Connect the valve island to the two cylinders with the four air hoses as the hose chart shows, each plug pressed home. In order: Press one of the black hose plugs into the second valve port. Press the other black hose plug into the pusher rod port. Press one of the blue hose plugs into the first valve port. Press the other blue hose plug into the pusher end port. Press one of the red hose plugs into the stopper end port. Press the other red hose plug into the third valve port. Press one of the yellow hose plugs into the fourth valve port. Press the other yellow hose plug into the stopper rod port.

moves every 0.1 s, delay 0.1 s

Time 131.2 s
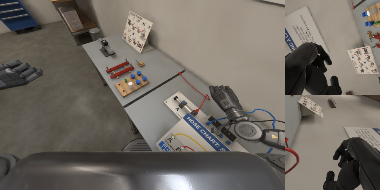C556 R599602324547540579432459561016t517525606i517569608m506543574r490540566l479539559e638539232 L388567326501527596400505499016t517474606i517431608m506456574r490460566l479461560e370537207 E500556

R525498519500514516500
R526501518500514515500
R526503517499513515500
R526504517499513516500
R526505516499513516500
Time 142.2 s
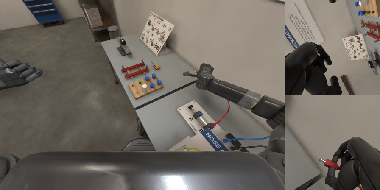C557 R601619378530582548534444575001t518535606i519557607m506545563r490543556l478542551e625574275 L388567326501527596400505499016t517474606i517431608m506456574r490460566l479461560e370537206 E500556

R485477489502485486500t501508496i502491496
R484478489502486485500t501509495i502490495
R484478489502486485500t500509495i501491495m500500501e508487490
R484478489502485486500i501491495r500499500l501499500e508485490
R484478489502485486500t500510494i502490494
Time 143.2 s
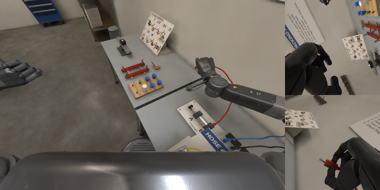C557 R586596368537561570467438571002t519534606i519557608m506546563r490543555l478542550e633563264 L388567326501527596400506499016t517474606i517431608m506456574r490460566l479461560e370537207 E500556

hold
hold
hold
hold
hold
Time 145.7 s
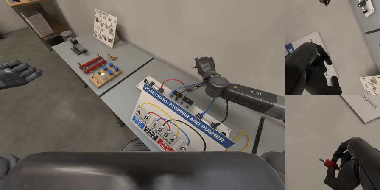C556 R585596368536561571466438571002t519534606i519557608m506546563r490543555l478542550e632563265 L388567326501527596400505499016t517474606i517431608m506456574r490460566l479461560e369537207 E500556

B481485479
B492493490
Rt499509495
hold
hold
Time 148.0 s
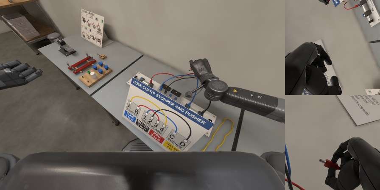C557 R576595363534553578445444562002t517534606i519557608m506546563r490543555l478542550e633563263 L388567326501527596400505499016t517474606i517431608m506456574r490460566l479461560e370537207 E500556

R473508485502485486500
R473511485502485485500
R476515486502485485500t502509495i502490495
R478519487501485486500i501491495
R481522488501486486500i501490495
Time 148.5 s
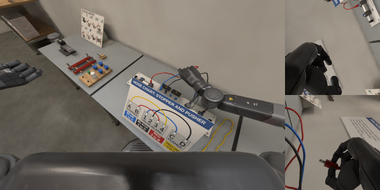C557 R562599355525542587419460543002t517534606i520557608m506546563r490543555l478542550e633564262 L388567326501527596400506499016t517474606i517431608m506456574r490460566l479461560e370537207 E500556

R483525489502486486500t501508495i500491495
R486528491502485486500e498504503
R489530492501485485500e498503503
R493530494502485485500t501510495i501490495e498503503
R495532495501486486500t501509495i501491495
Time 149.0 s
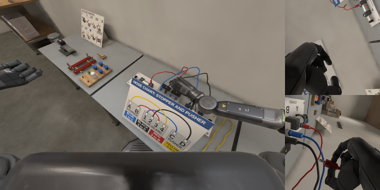C557 R553612350512534593404482519002t518534606i520557607m506546563r490543555l478542550e632567264 L388567326501527596400505499016t517474606i517431608m506456574r490460566l479461560e370537207 E500556

R498532497501488488500t501510495i501490495
R499531497501491491500t501509495i500491495
R500527498500495495500
R500520500
R500511501
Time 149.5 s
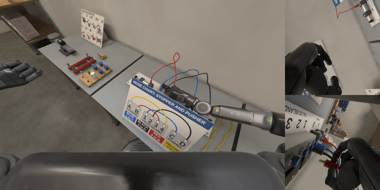C557 R551626347501531595400500501002t518534606i520557607m506546563r490543555l478542550e631571265 L388567326501527596400506499016t517474606i517431608m506456574r490460566l479461560e370537207 E500556

hold
hold
hold
hold
hold
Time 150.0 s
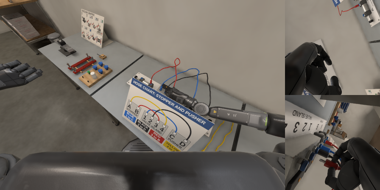C557 R551630347501531595400500501002t518534606i519557607m506546563r490543555l478542550e630573265 L388567326501527596400506499016t517474606i517431608m506456574r490460566l479461560e370537207 E500556

hold
hold
hold
hold
hold
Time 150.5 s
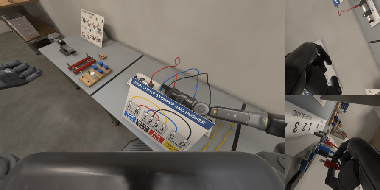C557 R551630347501531595400500501002t518534606i519557607m506546563r490543555l478542550e630573265 L388567326501527596400506499016t517474606i517431608m506456574r490460566l479461560e370537207 E500556

hold
hold
hold
hold
hold
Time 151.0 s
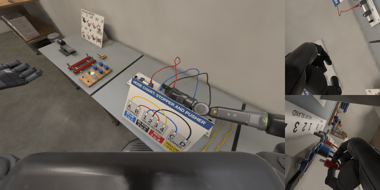C557 R551630347501531595400500501002t518534606i519557607m506546563r490543555l478542550e630573265 L388567326501527596400506499016t517474606i517431608m506456574r490460566l479461560e370537207 E500556

hold
hold
R501505501505500503500
R501509501509500505500
R501510499507499505500t502510494
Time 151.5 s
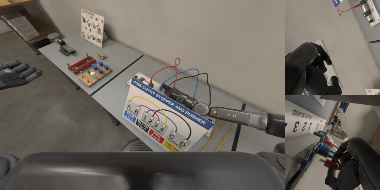C557 R551630347501531595400500501002t518534606i519557607m506546563r490543555l478542550e630574265 L388567326501527596400506499016t517474606i517431608m506456574r490460566l479461560e370537207 E500556

R500505500t501509495i501491496
R500504501
R500504501
R501504501
R501504500
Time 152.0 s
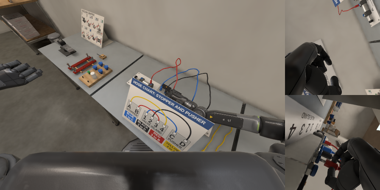C557 R551634347498523597400495500002t518534606i518557608m506546563r490543555l478542550e629577265 L388567326501527596400506499016t517474606i517431608m506456574r490460566l479461560e370537207 E500556

hold
Rt502510495i502490495
Rt502512493i502488493
Rt502514492i503486492
Rt502516490i503485490
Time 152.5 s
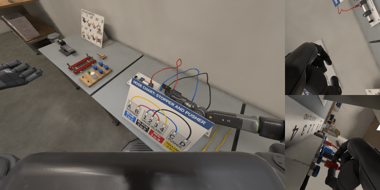C556 R551634347499523597400495500002t518534606i518557608m506546563r490543555l478542550e628578265 L388567326501527596400506499016t517474606i517431608m506456574r490460566l479461560e370537207 E500556

Rt503517490i504484490
R501503501t504522485i505479485
R501506501500500501500t504524484i505478484
R502508501500500502500i506476483
R502510500499500503500t504525483
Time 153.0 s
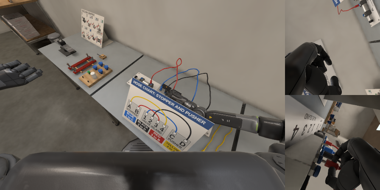C556 R551635348498522597400494500001t517535605i519557607m506546563r490543555l478542550e628578265 L388567326501527596400506499016t517474606i517431608m506456574r490460566l479461560e370537207 E500556

R503510501499500503500
R502511500499500503500
R503512501
R504513502499500501500
R505512502499500501500
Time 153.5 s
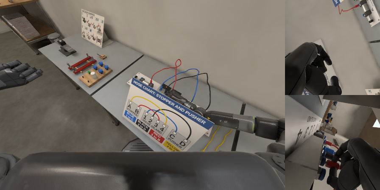C556 R551637348497522598401489500000t515536605i518557607m506546563r490543555l478542550e627580266 L388567326501527596400506499016t517474606i517431608m506456574r490460566l479461560e370537207 E500556

R507511501t507523485i506475482
R507511499
R506511497
R505511496
R503510497
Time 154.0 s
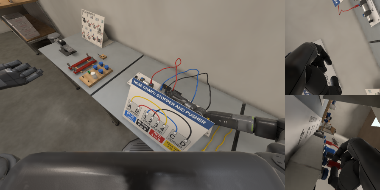C556 R552637348497522597401487500000t514537604i518558608m506546563r490543555l478542550e628580266 L388567327501527596400506499016t517474606i517431608m506456574r490460566l479461560e370537208 E500556

R501508498
R500508499
R500508501
R502508502
R503507502
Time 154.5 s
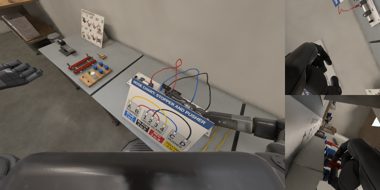C556 R551638348497522598401487500000t514537604i518558608m506546563r490543555l478542550e627581266 L388567326501527596400505499016t517474606i517431608m506456574r490460566l479461560e370537207 E500556

R504507500
hold
hold
hold
hold
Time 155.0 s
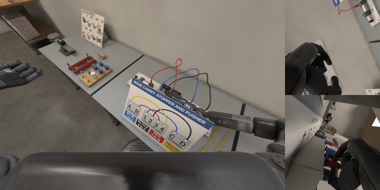C556 R551638348497522597401487500000t514537604i518558608m506546563r490543555l478542550e627581266 L388567326501527596400506499016t517474606i517431608m506456574r490460566l479461560e370537207 E500556

hold
R502503500500500496500
R501500501501500493500
R501498501
R501497501
R501497501
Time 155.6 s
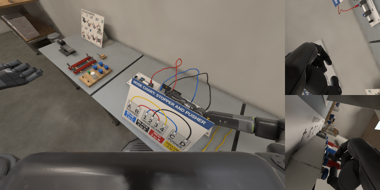C556 R551637348498522598400493500000t515537604i518558608m506546563r490543555l478542550e627580265 L388567326501527596400506499016t517474606i517431608m506456574r490460566l479461560e370537207 E500556

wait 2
R501499501t503518489i504480487
Rt501507497i502492496
R501500501t500499500i500499500
Rt500499500i499501500
Rt500498499i499501499
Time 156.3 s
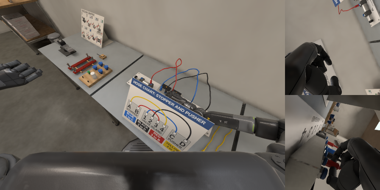C557 R551637348498521598400493500001t516536605i519558609m506546563r490543555l478542550e627580265 L388567326501527596400506499016t517474606i517431608m506456574r490460566l479461560e370537207 E500556

Rt500498500i500501499
Rt500494500i499505499m500499502r500499501l500499501
Rt500489502i499510499m500499505r501497503l500499503
Rt501492501m500500506r500499505l501498506
Rt501496501i500504500m500500506r500499504
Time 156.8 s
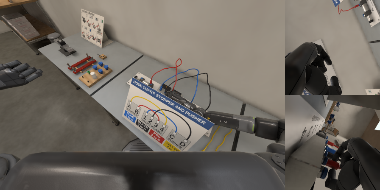C557 R551637348498521598400493500011t516529605i517565608m506545565r490542557l478541551e627580265 L388567326501527596400506499016t517474606i517431608m506456574r490460566l479461560e370537207 E500556

Rm500500506r500500507
Ri500499500m500499505l500500502
R501497494l500500502
R503492484r500500502
R509480481m500500501l500500502
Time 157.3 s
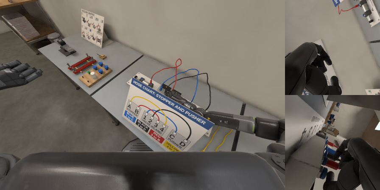C557 R551637348498521598400493500017t517525606i517569608m506544573r490540565l478539557e628580265 L388567326501527596400506499016t517474606i517431608m506456574r490460566l479461560e370537207 E500556

R515466486
R520457498495502502500l501500501
R521455510488505505500
R523456516483507507500
R526459514482507508500
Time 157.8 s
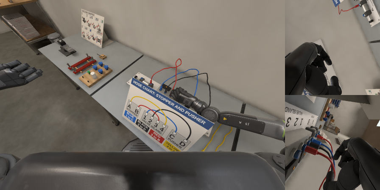C556 R558621343501529596401491504016t517525606i517569608m506544574r490540566l479539559e635567256 L388567326501527596400505499016t517474606i517431608m506456574r490460566l479461560e370537207 E500556

R532465503483506508500
R538471493483506508500
R540478483482507508500
R540483476482507508500
R536490469483507508500e497468461
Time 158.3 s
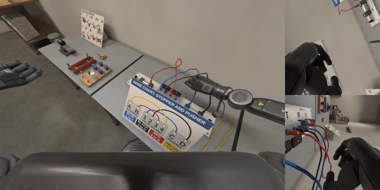C557 R575605342505557582404481519016t517525606i517569608m506544574r490540566l479539559e638550241 L388567326501527596400506499016t517474606i517431608m506456574r490460566l479461560e370537207 E500556

R534494465483507508500e494466463
R531499462482507508500e492468464
R527502460482507508500
R523505458482507508500
R519507456482507508500
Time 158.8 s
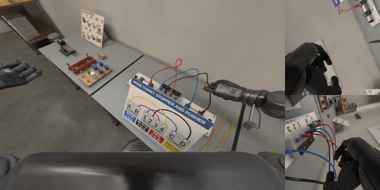C556 R592603323504580560410477537016t517525606i517569608m506544574r490540566l479539559e636534222 L388567326501527596400505499016t517474606i517431608m506456574r490460566l479461560e370537207 E500556

R516510454482507507500
R512512454482507507500
R508513455482506508500
R506515454482506508500
R504517455482507507500
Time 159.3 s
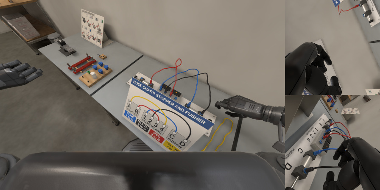C556 R599609298498594533419479555016t517525606i517569608m506544574r490540566l479539559e629522211 L388567326501527596400505499016t517474606i517431608m506456574r490460566l479461560e369537207 E500556

R502519454482507507500e491486494
R499520456482506508500e495490498
R498522457482506508500e498493503
R496526458482507508500e502496509
R494528461482507507500e505502511
